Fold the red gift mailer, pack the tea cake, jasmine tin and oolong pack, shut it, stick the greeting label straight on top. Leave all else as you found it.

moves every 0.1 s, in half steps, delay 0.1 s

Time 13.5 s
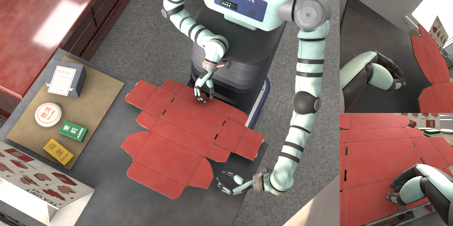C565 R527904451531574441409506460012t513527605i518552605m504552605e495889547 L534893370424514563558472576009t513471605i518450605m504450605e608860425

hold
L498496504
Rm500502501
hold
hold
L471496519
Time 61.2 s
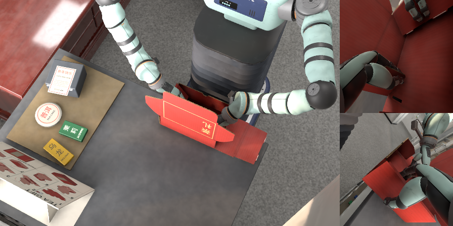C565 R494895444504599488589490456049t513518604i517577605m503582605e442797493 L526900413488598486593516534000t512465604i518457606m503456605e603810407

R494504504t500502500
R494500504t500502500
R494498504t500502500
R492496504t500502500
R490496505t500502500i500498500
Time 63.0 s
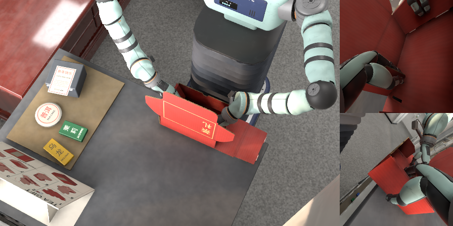C565 R489895446504599488589491456043t513526604i518582605m503582605e440797496 L526900413488598486593516534000t512465604i518457606m503456605e603810407

R498496502t505535479i499467498m501483499
R496496504t504526484
Rt503520488i500471494m500488498
R496496502i500470493m500488498
Rt504520487m500487498
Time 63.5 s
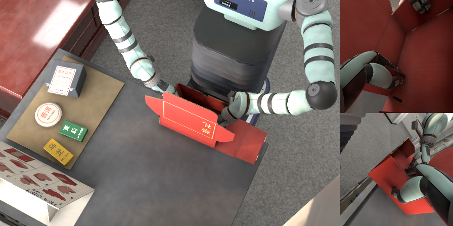C565 R489895446505599488589490456016t514543598i517572606m504572605e440797497 L526900413488598486593516534000t512465604i518457606m503456605e603810407

Rt504522486i499471493m500488498
Rt504523485i499474493m500489498
Rt503523485i499478493m500492498
Rm500492498
Rt504524483i500477492m500491497
Rt504525482i500476492
R498496502
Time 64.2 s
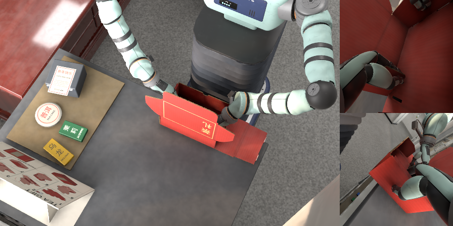C565 R489895446504599488589491456003t514547599i517562605m504563604e440796497 L526900413488598486593516534000t512465604i518457606m503456605e603810407

R496494504
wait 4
R498496502
hold
hold
R496496502
R494494504
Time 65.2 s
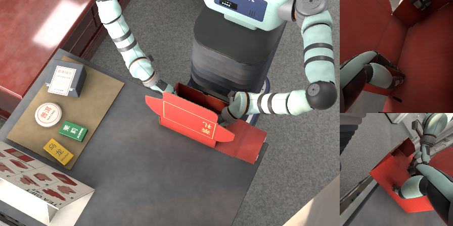C565 R488895446504599488589491456002t514548599i516563605m503564604e440796497 L526900413488598486593516534000t512465604i518457606m503456605e603810407

hold
hold
R498496504500500500500t504523482i501474491m500488496
hold
hold
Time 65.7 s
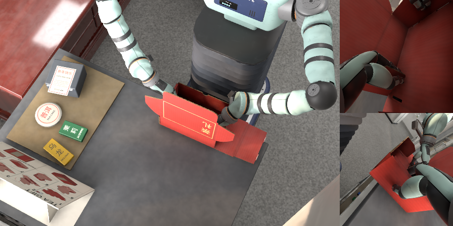C565 R488895446504599488589491456002t514549599i517564605m503564604e440796497 L525900413488598486593516534000t512465603i518457606m503456605e603810407

R496494504
hold
R496494504
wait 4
R504504500498500494500t503521484i499475492m501489497
R510512496497500488500t503520485i499476493
R516516493495498486500t502520486i499479494m501491498
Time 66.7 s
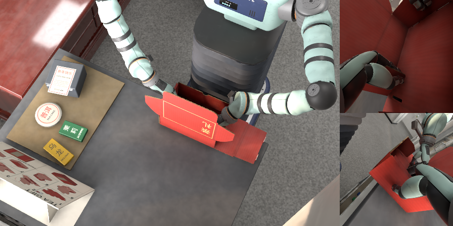C565 R488895446505599488589490456002t514548599i518563605m503564604e439797497 L525900413488598486593516534000t512465603i518457606m503456605e603810407

R521522489497498488500t502520486i499481495m500493498
R518524491498498492500t503520487m500495499
R516526493t503521488i499487497m500498500
R512530495t503520489i499491497m500500501
R512530495t503518490i500493498m500502500
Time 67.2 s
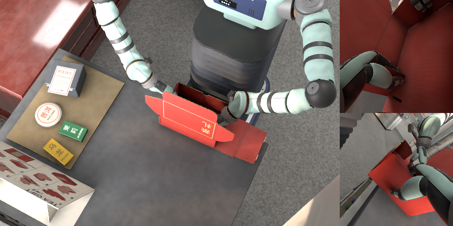C565 R490897445514598485588481457004t513540602i518556604m504558603e437803499 L525900413488598486593516534000t511465603i518457606m503456605e603810407

R510528495t503516492i500497499m500503500
R510528496t503515493i500499500m500504500
R508522496t503516494m500503501
Rt503520491i500497500m500500501
Rt504523489i500495499m500498500
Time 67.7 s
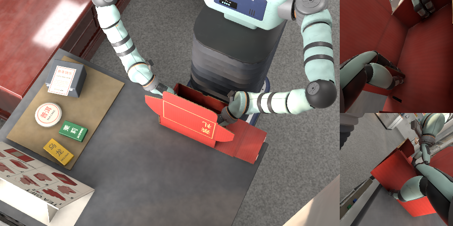C565 R491900445513598486588482457009t512536604i517555603m504562604e438806498 L525900413488598486593516534000t511465603i518457606m503456605e603810407

hold
Rt503521490i500497499
Rt503519492i500499500m500501500
Rt503517493i501500500m500502500 L502500498500500500500
Ri500499500
Ri500499500
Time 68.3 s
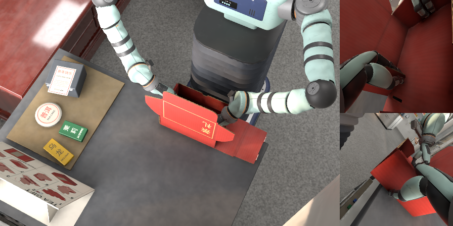C565 R491900445513598486588482457009t512536604i518555604m504561604e438806498 L526900413488598485593516534000t512465604i518457606m503456605e603810407

hold
L502498498500500500500
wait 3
Rt503516493 Lt507463476i497527484m501514492
R506514498t501508497i500499500 Lt503481492i498514494m501507497
R506508498t500499500i500501500 L502500500t500501500i500499500m499500500
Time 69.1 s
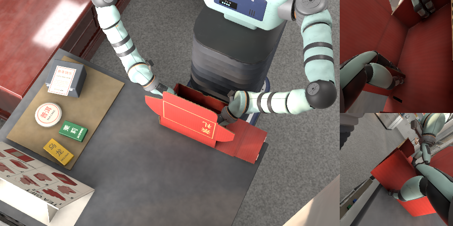C565 R491900445513598486588482457009t512536604i517555604m504562604e438806498 L526900413488598485593516534000t512465604i518457606m504456605e603810407

R506502498m500501500 L504500502502502500500m499499500
R506490498t500499500i500502500m500502500 L508500506504508500500t500501500i497498500m499498500
R504454500t500499499i500503500m500503500 L514496507502520498500t500502499i499499499m500498499
R504420500t500498499i500504500m500504500 L520490507500532496500t500504500i499498499m500497499
R508422500504500510500t500485500i500511501m500510501 L522480507498540496500t501510500i500490499m501492500
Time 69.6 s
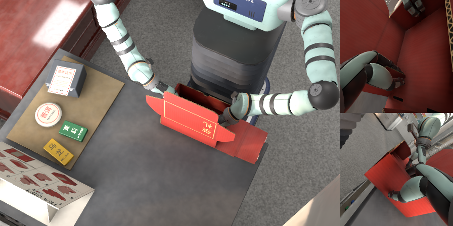C565 R491894444514598485588481457015t512533604i518557604m504564604e438802499 L527899414488598487596515524002t512468604i518454606m503453605e605808407

R512440499507502522500t501479500i500511501m500510501 L524468505498544496500t501515500i499485499m500487500
R514452497509502526500t501483500i500508501m500506501 L524452501498544496500t501517500i500482500m500483500
R514456495509502524500t501491500i500502500m500501500 L522438497498544494500t500518500i500482500m500482500
R529464487505502516500i500498500m500498500 L518430497498538494500t500513500i500487500m500486500
R545474480m500496500 L518430501502528498500i500492500
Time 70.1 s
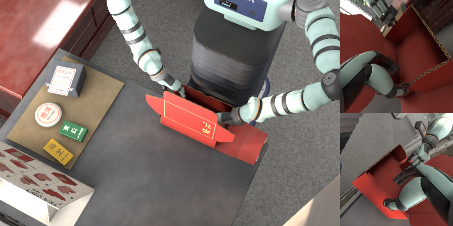C565 R494879443495599491589500455044t513514604i518568605m504573605e448778493 L533888414488599490598511484042t512488604i518433605m503433605e611795408

R553498477m500496500 L531452516511504511500
R553524475m500495500 L551478531523482525500
R539556482m500495500 L560496537526472531500
R520578493 L562504537526470531500
R506574500 L554508535525472529500
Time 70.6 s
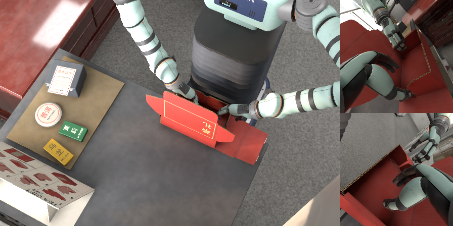C565 R506886437493599492589502455040t513514604i518566605m504567605e457781483 L544880421470595503595530494053t512494604i518428605m503428605e634799413

R498560504 L546512532521476527500
R496546504 L543514530521478525500
R498532504 L543518528521478525500
R500522502 L541524526521476525500
R500514502 L545532526523474527500
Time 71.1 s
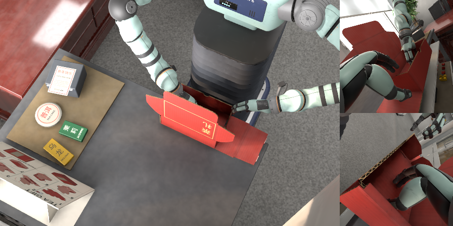C565 R506900437494599491589502455039t513514604i518566605m504565605e454797480 L556883429447584512584549521054t512494604i518428605m503428605e662825432

L549538526525470529500
L551546523524468531500e532610670
Ri501502501 L547552520526468531500e508600669
L545558514528466531500e485584651
Rt500499500 L542562508528466531500
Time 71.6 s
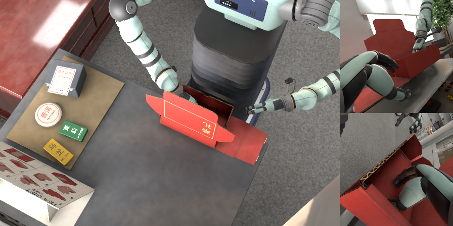C565 R507900437495599491589500455038t513514604i517564604m504565605e454799480 L568895435423563513558560554054t512494604i518428605m503428605e673853472

Ri501502501 L538564502526468531500
Ri501503502 L532564494526468531500
L523560481526468531500
Ri501503502 L516554467526468531500
L504536452527470529500
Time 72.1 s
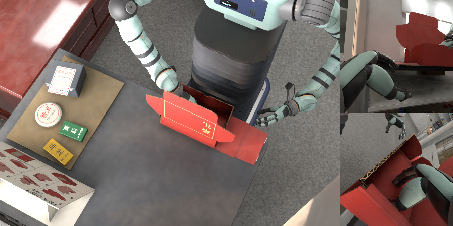C565 R506900437495599491589500455039t513513604i517564606m504565605e454799480 L576911432406534499519555581054t512494604i518428605m503428605e661869496

Ri501504501 L493514442529470529500
L490500453521478523500
hold
Ri501505500 L498498496502496500500
hold
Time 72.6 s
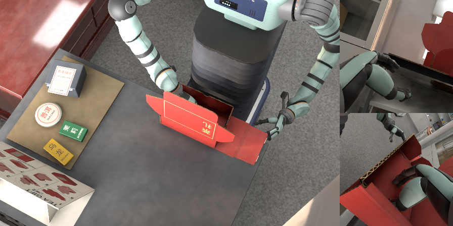C565 R506900437495599491589500455039t513513604i518564606m504565605e454798480 L576914422402517486495542591054t512494604i518428605m503428605e650877497

L500496500
L504478496496502498500
Ri501505500 L512452491492508496500
L510434491484514493500
L500426494474518491500
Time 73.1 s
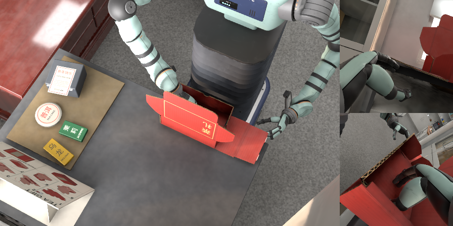C565 R506900437495599491589500455039t513513604i518565605m504565605e454799480 L577907420403519489499546589054t512494604i518428605m503428605e653875497

L492432498474516491500
Ri501505501 L490448500478514493500
L488458499478514495500
L486462499480512495500
L484464499478514495500e505494476
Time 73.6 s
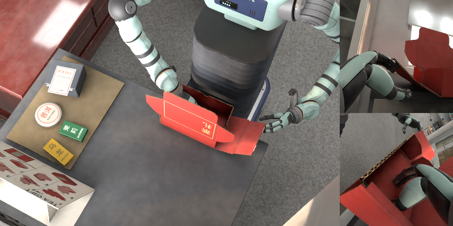C565 R506900437495599491589500455039t513513604i518565605m504565605e454799480 L575893420403526498515563576053t512494604i518429605m503428605e662869489

Ri501506502 L480468499476516495500
L478470497476516495500
L476470497476516493500i500498500
L474472497474518493500
L472474497474518495500
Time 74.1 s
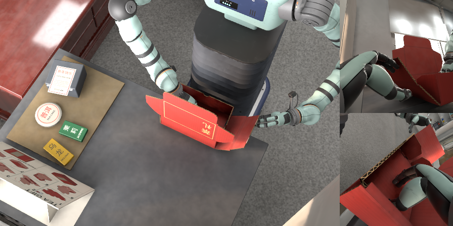C565 R506900437495599491589500455039t513513604i518565606m504565605e454798480 L569885419405532505529577557053t512494604i517429605m503428605e663867480

L472476497476518495500
L470478497476518495500
Ri501507500 L468480496476520497500i501498500
L466482496476520497500
L466484496474520495500
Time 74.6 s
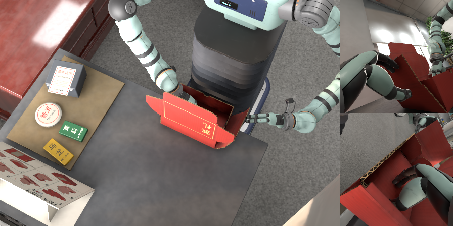C565 R506900437495599491589500455039t513513604i518565606m504565605e454798480 L561880418408538514540586532053t512494604i518428605m503428605e661866467

Ri501507500 L466484498474522495500
L466486498476520497500
L468490498478518497500
Ri501507501 L468492502480518497500
L468492502480518499500i500500501
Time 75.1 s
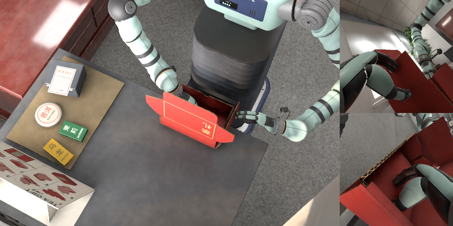C565 R506900437495599491589500455040t513513604i518565605m504565605e454798480 L552877418413544522546589503054t512494604i518427605m503428605e655864453

L472492505482514495500
L476496507487510487500
L478498509489508483500i499500500
Ri501507501 L480496509489508483500
L477500511489508479500
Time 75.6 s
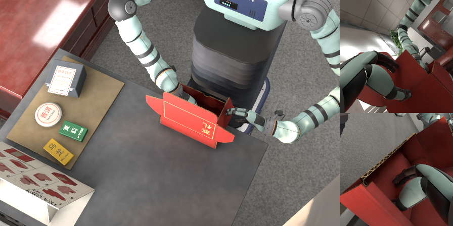C565 R506900437495599491589500455040t513513604i518565605m504565605e454798480 L545877419420555524553583485054t512494604i518427606m503428605e651860443

L471508513489510471500i500500499
Ri501508501 L471514513488508465500
L477520511486506463500
L484520507486506469500i500502500
L490516502481508475500
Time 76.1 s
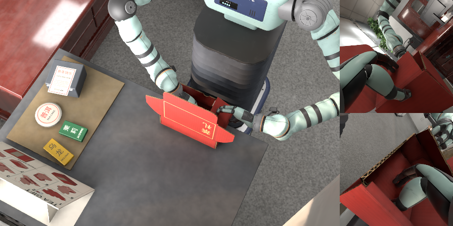C565 R506900437495599491589500455040t513513604i518565605m504565605e454798480 L540882422441577522572563472054t512494604i517427605m503427605e648850431

L492514500477508477500i500501500
L492512498477508477500
L494512500481510477500m501502500
L496514502485510475500
L496518504487506473500i500500501e469472472
